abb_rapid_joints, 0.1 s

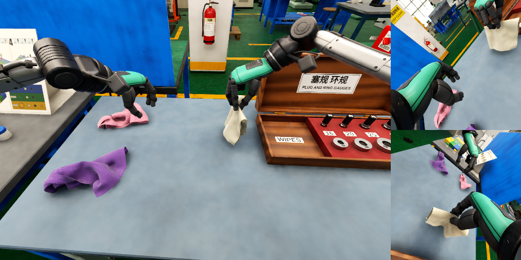R joints 94 37 -80 74 119 -71 -56, 570 -84 143, 0 9 -100, 3 100 9, 0, tips 15 35 125, 23 49 125, 7 50 126, -10 43 56, -22 42 51. L joints 100 70 -88 121 68 -51 35, 527 178 154, 16 -7 -98, -89 41 -18, 34, tips 15 -22 124, 24 -71 125, 6 -72 125, -10 -40 66, -21 -39 59. Torso joints 229. Base. Head 4 36. Camera 149 6 443, 72 6 -70, 7 -100 -1
T_ROB_R: MoveAbsJ [94.4,37.0,-80.2,73.6,119.2,-71.3,-56.1], vmax, fine, tool0;
T_ROB_R: g_MoveTo 0.0;
T_ROB_R: Set_thumb [14.6,35.0,125.3];
T_ROB_R: Set_index [23.4,49.4,125.5];
T_ROB_R: Set_middle [6.9,49.9,126.3];
T_ROB_R: Set_ring [-9.9,42.6,56.0];
T_ROB_R: Set_little [-21.8,41.8,50.6];
T_ROB_L: MoveAbsJ [100.1,69.7,-88.3,120.7,67.7,-51.4,34.7], vmax, fine, tool0;
T_ROB_L: g_MoveTo 34.0;
T_ROB_L: Set_thumb [14.9,-22.4,124.1];
T_ROB_L: Set_index [23.7,-71.2,125.1];
T_ROB_L: Set_middle [6.4,-71.6,124.9];
T_ROB_L: Set_ring [-9.9,-40.1,65.9];
T_ROB_L: Set_little [-21.5,-39.2,59.4];
Set_torso [228.8];
Set_base [0.0,0.0,0.0];
Set_head [4.0,36.0];

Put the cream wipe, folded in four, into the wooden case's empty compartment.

T_ROB_R: MoveAbsJ [93.3,39.3,-79.4,73.8,119.4,-72.4,-58.1], vmax, fine, tool0;
T_ROB_R: Set_thumb [16.7,54.9,118.4];
T_ROB_R: Set_index [21.3,42.1,122.7];
T_ROB_R: Set_middle [5.4,40.3,121.2];
T_ROB_R: Set_ring [-10.0,42.2,56.2];
T_ROB_R: Set_little [-21.3,41.5,50.8];
T_ROB_L: g_MoveTo 34.5;
T_ROB_L: Set_thumb [15.1,-21.8,124.1];
T_ROB_L: Set_ring [-9.9,-40.2,65.9];
T_ROB_L: Set_little [-21.3,-39.3,59.2];
Set_base [0.1,-0.2,0.0];
